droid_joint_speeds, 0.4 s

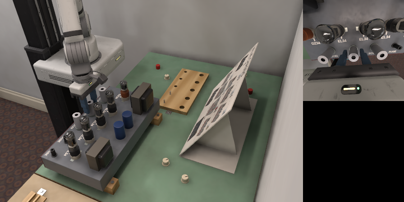R joints 51 17 138 1 24 -50, 281 -268 131, 1 0 -100, -1 -100 0, 40. Torso joints 534. Base. Camera 861 -896 795, -36 69 -62, 90 42 -6

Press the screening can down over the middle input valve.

[0.01, -0.13, -0.02, 0.00, 0.14, 0.00, 0.64, 0.000, 0.000, 0.000, 0.000]
